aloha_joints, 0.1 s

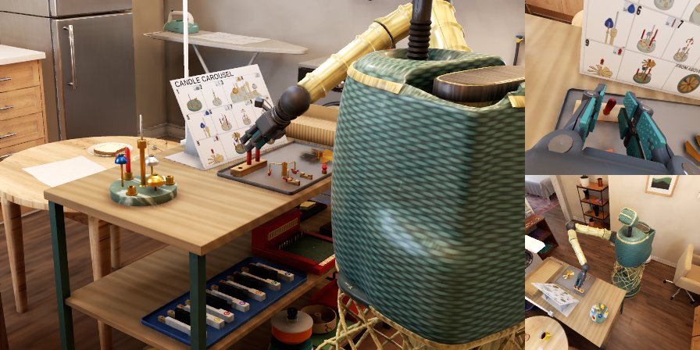R joints 123 38 43 125 40 51 103, 762 -129 102, 73 9 -68, 12 -99 0, 32. Torso joints 587. Base. Camera -852 1112 708, 74 -59 -33, -62 -79 2
[2.141, 0.668, 0.756, 2.173, 0.695, 0.894, 1.802, 0.28, 0.587, 0.000, 0.000, 0.000]

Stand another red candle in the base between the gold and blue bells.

[2.115, 0.657, 0.758, 2.144, 0.681, 0.882, 1.805, 0.29, 0.587, 0.000, 0.000, 0.000]
